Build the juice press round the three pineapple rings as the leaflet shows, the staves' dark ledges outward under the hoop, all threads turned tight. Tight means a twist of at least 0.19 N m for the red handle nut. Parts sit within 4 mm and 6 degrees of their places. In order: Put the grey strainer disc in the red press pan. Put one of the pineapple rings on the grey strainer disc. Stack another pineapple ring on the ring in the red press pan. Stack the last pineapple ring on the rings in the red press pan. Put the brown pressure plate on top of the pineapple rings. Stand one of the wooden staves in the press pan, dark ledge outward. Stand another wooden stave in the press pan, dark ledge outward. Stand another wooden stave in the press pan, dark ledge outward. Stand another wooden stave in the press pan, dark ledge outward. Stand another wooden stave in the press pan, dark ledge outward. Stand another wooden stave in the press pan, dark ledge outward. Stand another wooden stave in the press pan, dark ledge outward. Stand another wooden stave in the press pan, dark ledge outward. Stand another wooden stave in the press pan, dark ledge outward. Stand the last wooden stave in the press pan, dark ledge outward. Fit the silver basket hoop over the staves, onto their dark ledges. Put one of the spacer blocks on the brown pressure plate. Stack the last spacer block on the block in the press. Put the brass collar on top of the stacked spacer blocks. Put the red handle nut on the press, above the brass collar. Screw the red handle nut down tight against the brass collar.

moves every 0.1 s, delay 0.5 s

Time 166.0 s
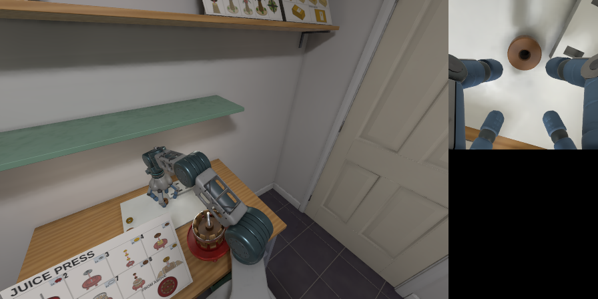C534 R416677397501600498598499519070t500457658i545500658m500546658r455500658e468593355

R500506499r499500500
R500513499
R499516500
R500516500
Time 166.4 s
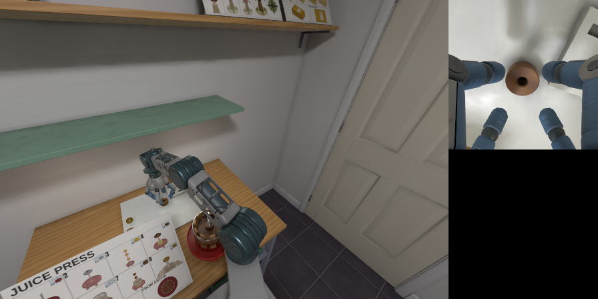C534 R412679399500600500598500518062t500460657i540500657m500540657r460500657e466595356

R500516500
R500513500
R500508500
hold
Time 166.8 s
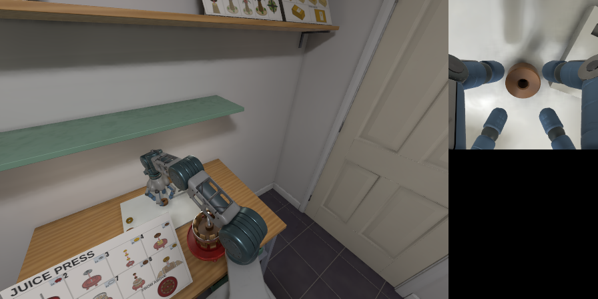C534 R412683399500600500598500518063t500459657i541500657m500541658r459500657e465597356

hold
Rt500505500i495500500m500494500r506500500
Rt500511500i489500500m500488500r512500500
Rt500511500i489500500m500488500r512500500
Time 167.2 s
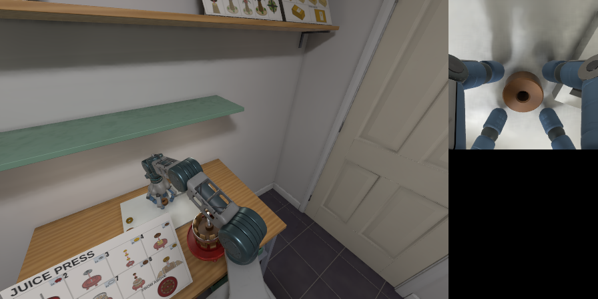C534 R412689399500600500598500518063t500459657i541500657m500541658r459500657e465600357

Rt500511500i488500500m500489500r512500500
Rt500502500i496500499m500496499r504500499
Rt500506497i490500496m500488495r511500495
Rt500511494i482500491m500480490r519500490
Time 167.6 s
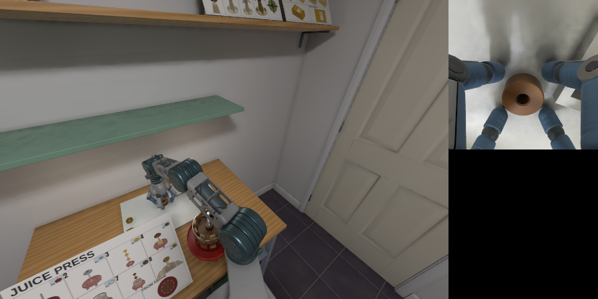C534 R412689399500600500598500518053t500464657i536500657m500536658r464500657e465599357

Rt500513494i479500490m500478489r522500490
R500499500r521500490
R500492500
R501484499i481500491e506494497
R507481495
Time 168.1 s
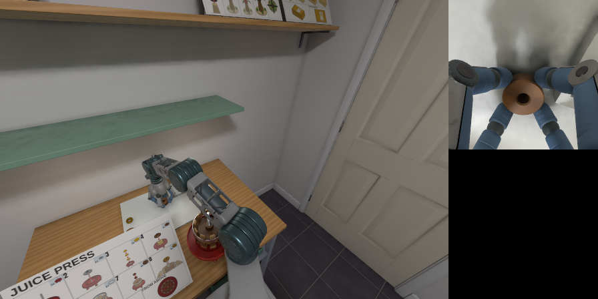C534 R412689399500600500598500518040t500470657i530500657m500529658r471500657e465599357

R514480490
R523476484
R530473478
R535471475
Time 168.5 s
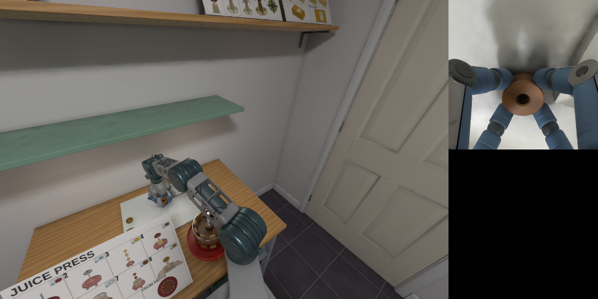C534 R412687399500600500598500518039t500471656i529500657m500529657r471500657e466598356

R536471473
R537471473
R537471473
R537471473
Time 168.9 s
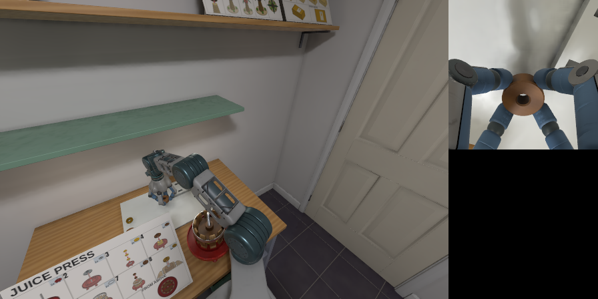C534 R420678394500600500598500518039t500471656i529500657m500529657r471500657e476587351

R537472473e538479477
R537472473e539482476
R537471473
R537471473
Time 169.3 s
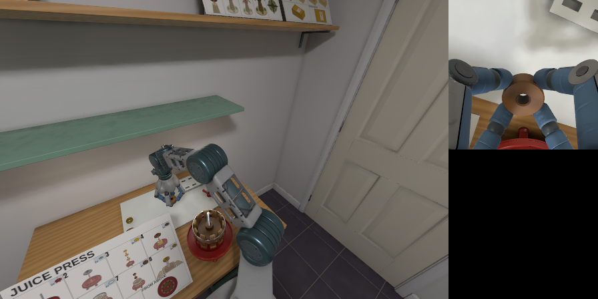C534 R433667384500600501598500518039t500471656i529500657m500529657r471500657e488576344

R537472473
R538473473498500499500
R538474473
R536481474499500499500
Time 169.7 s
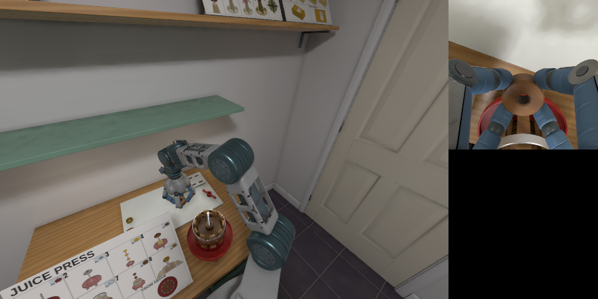C534 R451653372500600501598500518039t500471656i529500657m500529657r471500657e510563331

R534488476
R527496481
R519502486
R509503493
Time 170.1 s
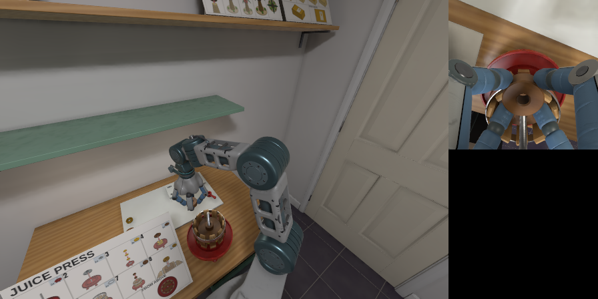C534 R468641360500600500598500518039t500471656i529500657m500529657r471500657e528557319

R502501498500500500500
hold
hold
R500503501
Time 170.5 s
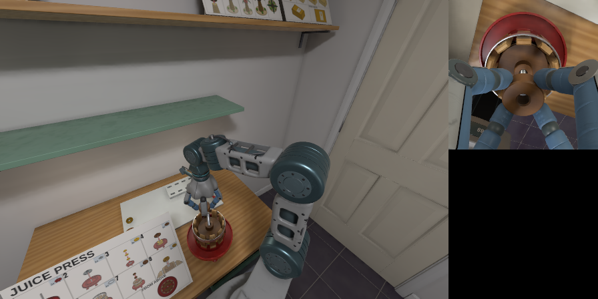C534 R480637352500600500598500518039t500471656i529500657m500529657r471500657e538555312

R500506501
R500508500
R500509500
R500515500
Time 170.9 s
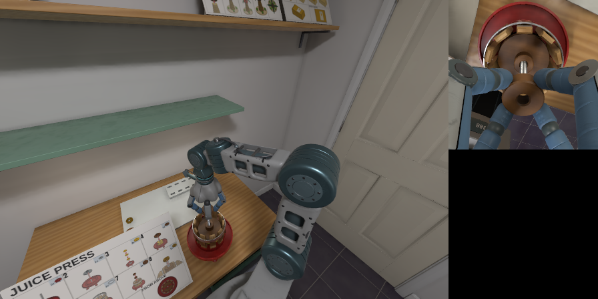C534 R483637350500600500598500518039t500471656i529500657m500529657r471500657e541555310

R500522500
R500526500
R500527500
R500526500
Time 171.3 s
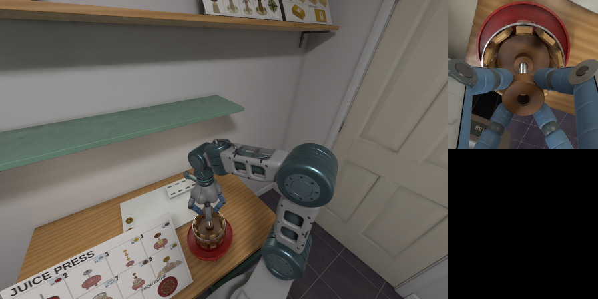C534 R482641350500600500598500518039t500471656i529500657m500529657r471500657e540555311

R500524500
R500516500
R500508500
hold
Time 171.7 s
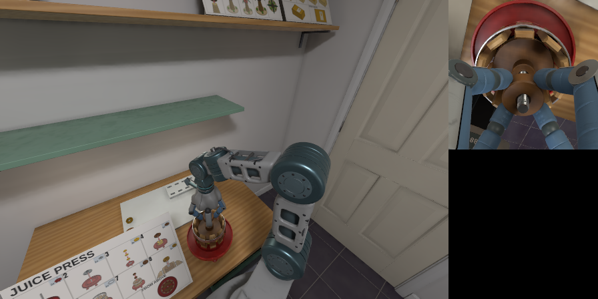C534 R483651350500600500598500518039t500471656i529500657m500529657r471500657e536556313

hold
R500500500
hold
Rt500509497i485499494m499484493r515499494
